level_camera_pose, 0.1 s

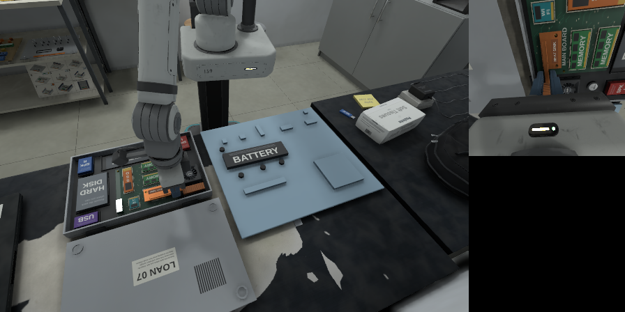R -132 503 316, -2 100 -1, -34 0 94, 14. Base. Camera 536, 3 76 65, 100 -3 0
R467626329498600499466500594014 B500500500

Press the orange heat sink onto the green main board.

R466624329499600500466500594023
